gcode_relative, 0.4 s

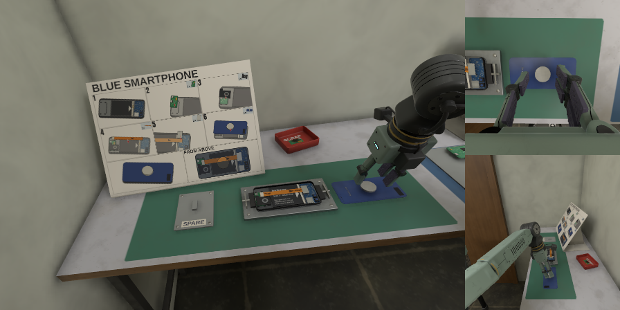R 661 95 50, 29 3 -96, 11 -99 0, 50. Camera 249 354 443, 79 10 -60, 5 -99 -11

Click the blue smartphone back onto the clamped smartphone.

G91 G1 X0.5 Y-0.5 Z-4.0 A0.0 B1.2 C-0.2 S49.8
